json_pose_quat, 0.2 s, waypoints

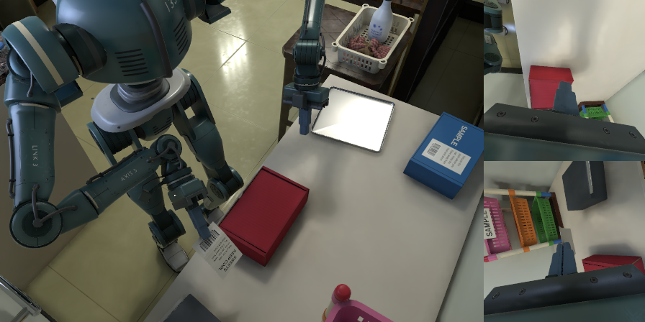R 428 -142 913, 82 -19 -54, -56 -12 -82, 0. L 364 255 896, 34 -30 -89, 92 28 25, 0. Base. Camera 796 -312 1734, -46 36 -81, 66 75 -4
{"right": {"position": [0.428, -0.142, 0.913], "rotation": [0.253, -0.624, 0.615, -0.410], "gripper": 0.000}, "left": {"position": [0.364, 0.255, 0.896], "rotation": [0.231, 0.598, 0.767, -0.014], "gripper": 0.000}, "base": [0.000, 0.000, 0.000]}

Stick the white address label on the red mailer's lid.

{"right": {"position": [0.422, -0.088, 0.910], "rotation": [0.258, -0.632, 0.607, -0.407]}, "left": {"position": [0.366, 0.250, 0.894], "rotation": [0.231, 0.599, 0.766, -0.018]}}
